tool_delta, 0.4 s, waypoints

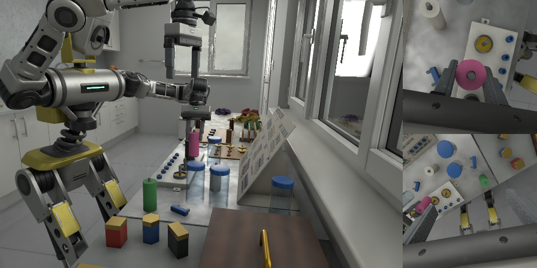R -47 20 748, 0 100 0, -49 0 -87, 110. L -19 261 1006, -6 91 -42, -99 1 16, 38. Base. Camera 420, 1 24 97, 100 -3 0

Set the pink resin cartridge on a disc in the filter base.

R500500500 L486536497499500499490 B499500500
